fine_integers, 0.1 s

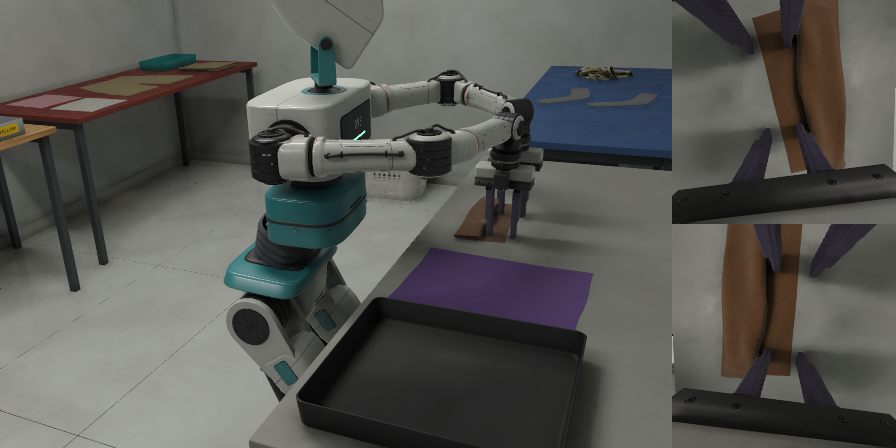R 465 114 13, 0 0 -100, 100 -8 0, 44. L 473 258 13, 0 0 -100, -100 8 0, 44. Base. Camera 638 -1414 661, -34 86 -38, 94 35 -4
46488,11449,1306,-23030,-21301,-8,4444,47272,25779,1320,21329,-23065,74,4354,0,0,0

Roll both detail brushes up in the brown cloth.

46348,11444,906,-23028,-21299,5,3042,47060,25841,1020,21320,-23049,46,3053,-9,-5,2
